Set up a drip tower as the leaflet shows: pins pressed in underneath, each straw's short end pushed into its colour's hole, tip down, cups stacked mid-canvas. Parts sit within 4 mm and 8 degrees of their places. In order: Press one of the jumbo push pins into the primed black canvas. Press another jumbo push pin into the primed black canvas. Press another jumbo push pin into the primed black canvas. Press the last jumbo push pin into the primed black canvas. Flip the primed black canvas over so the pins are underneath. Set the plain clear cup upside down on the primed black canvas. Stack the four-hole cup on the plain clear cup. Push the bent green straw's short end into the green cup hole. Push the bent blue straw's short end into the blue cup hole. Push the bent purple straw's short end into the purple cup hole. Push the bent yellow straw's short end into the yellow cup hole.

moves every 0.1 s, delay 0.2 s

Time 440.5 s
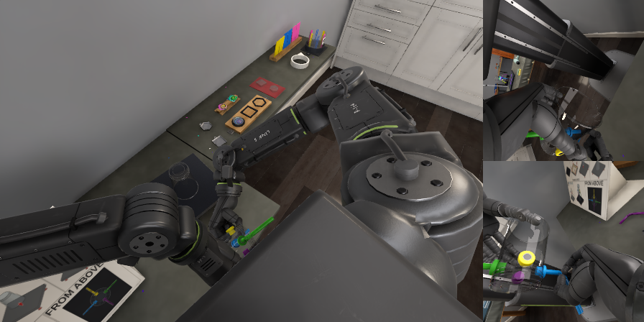C555 R497634285554515417421544457000t516532590i516545591m506537553r491536547l482535543e551575339 L489617275512590542437474573081t513512602i518409603m503410604r490409601l476412586e403567251 E459554

Lm500506501l500504502
Lt500498501i500505500m500505500r500504500
Lt500497501i500504500m500504500r500505500l501503501
Lt500495501i500504500m500504500r500505500l501503501
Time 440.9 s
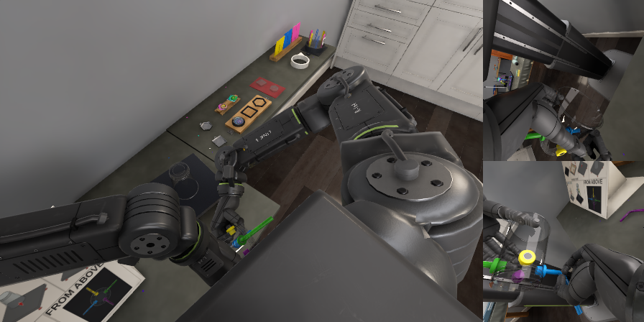C555 R497634285554513417422544457000t516532590i516545591m506537553r491536547l482535543e552575339 L490616275512590543438473574081t513509604i518414605m503416606r490415602l476417588e403567251 E459554

Lt500501500i500504500m500505500r500505500l500502501
Lt500502500i500505500m500505500r500505500l500505502
Li500504500m500505500r500505500l500510502
Li500504500m500505500r500505500l500504501
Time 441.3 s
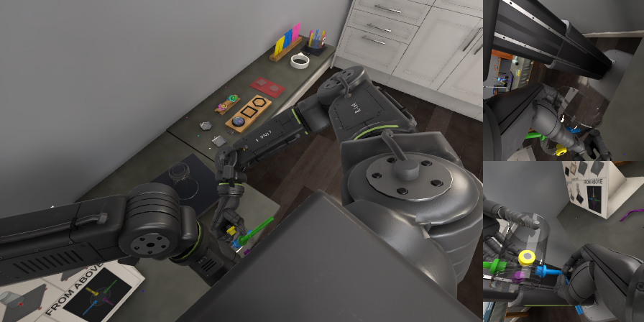C555 R497634285554514417422544457000t516532590i516545591m506537553r491536547l482535543e552575339 L490616275512590542438473574072t513505605i517420605m503421605r490421602l477421590e403567251 E459554

Li500504500m500505500r500505500l500505500
Li500504500m500502500r500505500l500504500
Rt501513494 Li500504500m500499500r500505500
Li500504500r500505500l500505500
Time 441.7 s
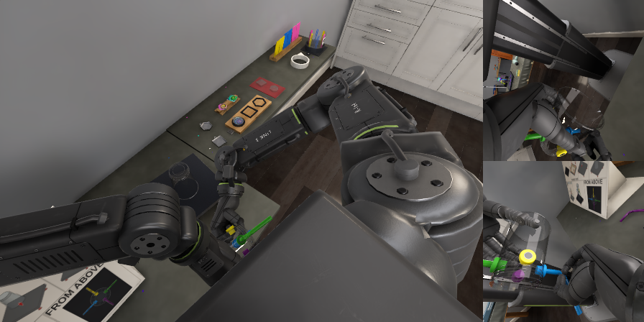C555 R497634285554514417422544457000t516532590i516545591m506537553r491536547l482535543e552575339 L490616275512590542438474574070t513508604i517425605m503427606r490427602l477428592e403567251 E459554

Lt500489502m500502499r500502500l500499500
Lt501470503i500511500m500508499r500503500
Lt502454498i500520498m500512498r500505499
Lt502452495i500525496m500513498r500507499
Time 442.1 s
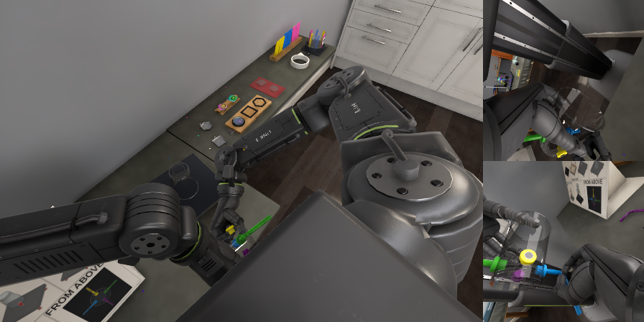C555 R497634285554514417422544457000t516532590i516545591m506537553r491536547l482535543e552575339 L490616275512590542438474574068t513507604i517428605m503427605r490431602l477433592e403567251 E459554

Lt501455494m501514498r500508499
Li499526495m501514497r501508499
Li499525495r501508499
hold
hold
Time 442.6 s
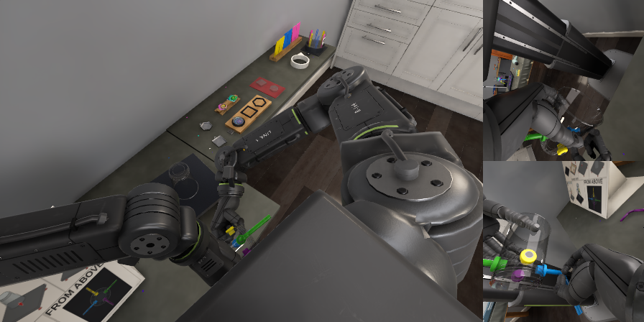C555 R497634285554514417422544457000t516532590i516545591m506537553r491536547l482535543e552575339 L490616275512590543438473573059t514500606i518429606m503429605r489432602l477431592e403567251 E459554

hold
R496498505t500510496i503488491e492496503
R493497511t500503498i501495497e488493505
R490497515t500499500i500501500e485491506
R488498515501499501500t500501499i500500499e483493505 L499497498500501500500t499456493i500523496m500511498r500504499
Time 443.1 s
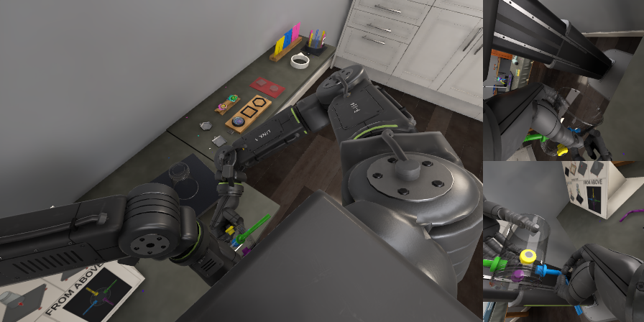C555 R497634286554514417422544456000t516531591i516545592m506537553r491536547l482535543e551575339 L489616275512590543438473573058t514501606i517430605m503430605r490433602l477431592e403567251 E459554

R480502510504495507500t500497500i499506501m500500502r500500501l500500501e476497504 L492486501504504502500
R472508504509491514500t499492500i499510500m500500505r500498505l501498503e470500503 L484472504509506504500
R465511499512488520500t499493500i499509500r500499504l500498504 L476460506514508506500r501508499
R462512498514487523500i499505500m500500505l500499502 L472453507517509508500e484448489
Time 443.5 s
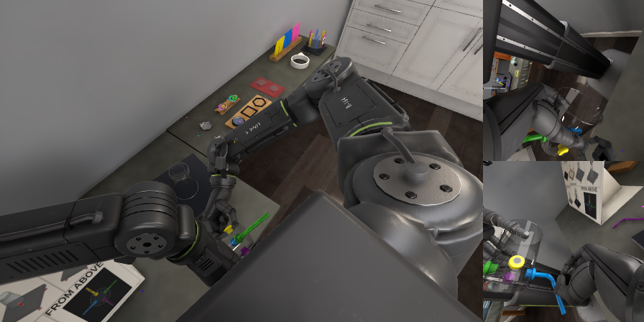C555 R491634291556518419421542455000t516530590i515547591m506537554r491535547l482535543e545572341 L488614275511589545440470574058t514500606i517430605m503430605r489433602l477431592e402566251 E459554

R462513497514487523500m500500504r500500502l501499502 L470450509519510509500e482444483
R463513497514487524500i500501501m500499504l501499502 L469450511520511509500e484450478
R463514497514487524500r500500502 L467452512521511509500e484453470
R463513497514487524500r500500502 L465454514521511510500e482455464
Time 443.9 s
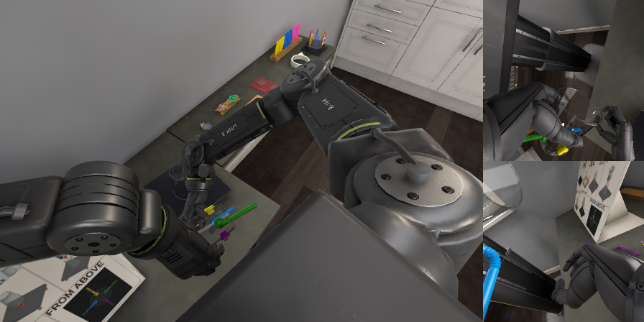C555 R478640292559546434419528448009t515524590i515554591m506537560r491534552l482533547e534574341 L478597279510578561452450572057t513499606i517430605m503430605r490433602l477431592e397550247 E459554

R463514498515487523500l500500501 L462457516523511510500t499458494m501512498r500507499e483466460
R464514498515487523500r500500502l500500501 L461459518524511510500
R464514498514487523500l500500501 L458464521525511511500
R464514497514487524500 L456469523525511512500
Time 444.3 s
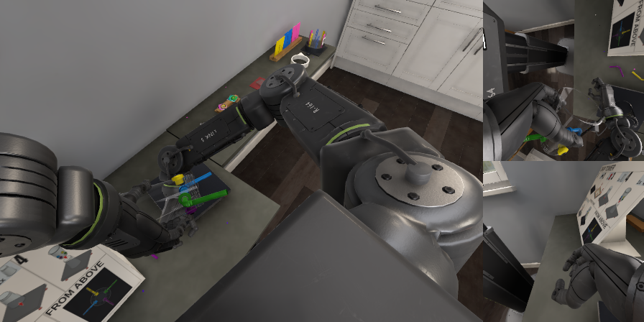C555 R465646292551572453423515438009t515524590i515555592m506536562r491534554l482532549e523575340 L465580286512561579468427561057t513499606i517430605m503430605r490433602l477431592e391535235 E459554

R465514497514486524500r500500501l500501501 L455477525526512513500
R465515498514487524500 L454487526525512514500
R466515498514487523500 L454500528524512516500
R466516498514487523500 L454512529523512517500e490526472
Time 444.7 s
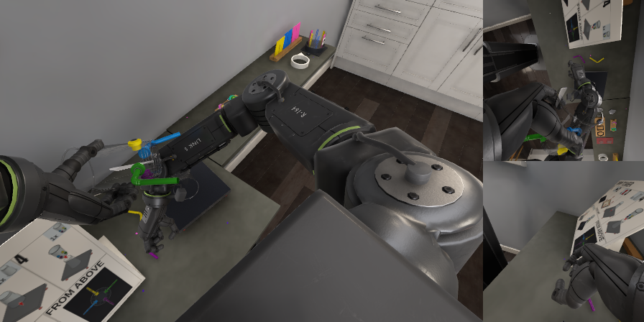C555 R451652292534591474432505427009t515524590i515555592m506536562r491534555l482533550e515576337 L450569295518536592488408538057t513499606i517430605m503430605r489433602l477431592e385534221 E459554

R468519498514487522500 L456522529521511517500e493528478
R472523499512489520500 L459529527519511517500e494529481
R482527499508492514500 L466528522515509515500
R491528499505496508500 L473524517512507512500
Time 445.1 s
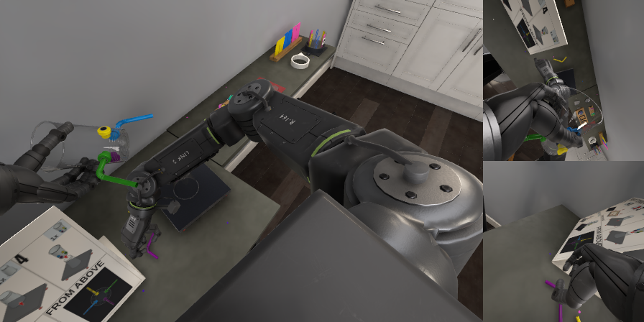C555 R438658292510599494443501418009t515524590i515555592m506536562r491534556l482533550e508579334 L434572306527514595511401512057t513499606i517430605m503430605r489433602l477431592e381542210 E459554

R498520499 L485515510507504507500
hold
R502502500 L501502501501500501500
L502501500
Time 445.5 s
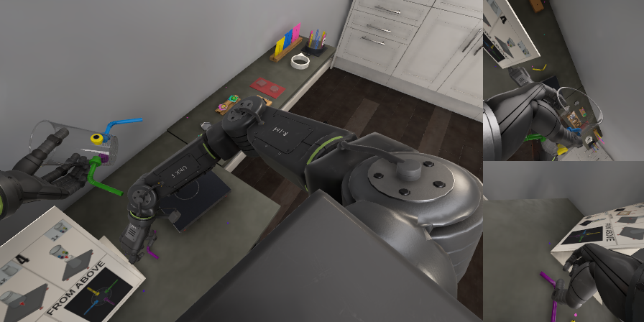C555 R434668292501600500448500415009t515524590i515555592m506536562r491534556l482533550e506585329 L425580311533506594524403497057t513499606i517430605m503430605r489433602l477431592e381550206 E459554

Lt498459494
hold
hold
hold
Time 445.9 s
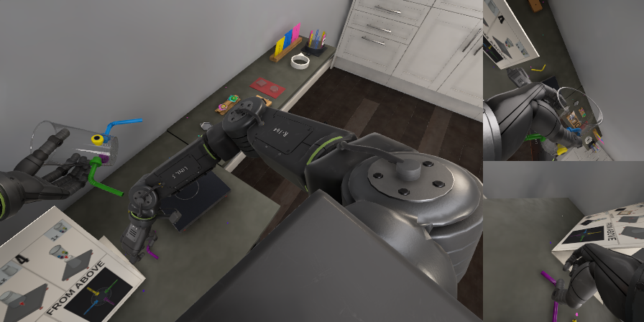C555 R434668292500600500448500415009t515524590i515555592m506536562r491534556l482533550e505586329 L425580312533505594525403497057t512499605i517430605m503430605r489433602l477431592e380550206 E459554

R500499499
R500498500 L503500500
Lt501459494
hold
L501499499
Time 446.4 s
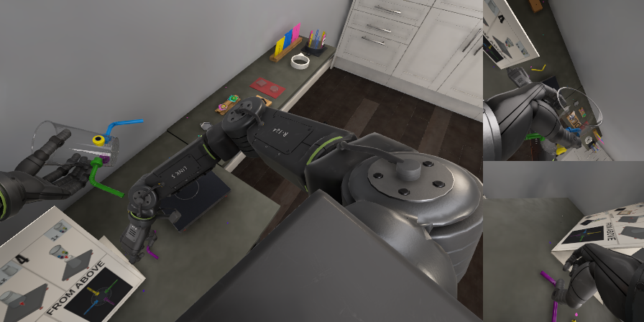C555 R434668293500600500448500415009t515524590i515555592m506536562r491534556l482533550e505586329 L425581312533505594524403497057t511499605i517430605m503429605r489432602l477431592e381551207 E459554

L501499499
hold
R501505499
R501514499 Lt502459495
R501519498
R501519498
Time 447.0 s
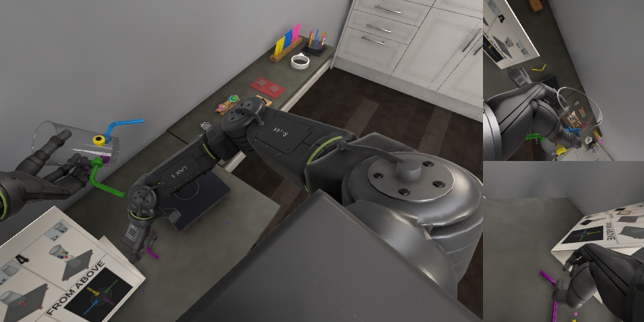C555 R434668293500600500448500415009t515524590i515555592m506536562r491534556l482533550e505586329 L425581312533505594524403497057t511499605i517430605m503429605r489432602l477431592e381551207 E459554

R501516499
R501513499500500501500
R501509500
R502505500
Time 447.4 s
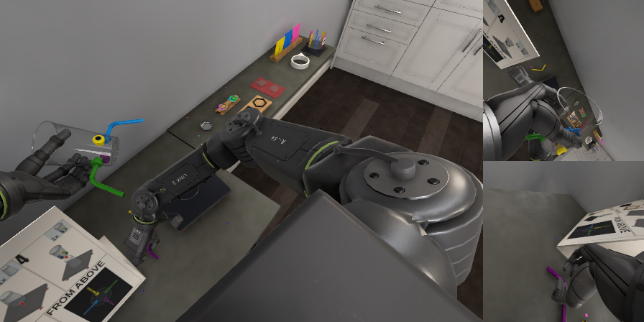C555 R434675292501600500448500415009t515524590i515555592m506536562r491534556l482533550e505590326 L425581312533505594524403497057t512499605i517430605m503430605r489432602l477431592e381551207 E459554

hold
Lt502460495
Rt500502501i500498501
Rt500504501i500496501
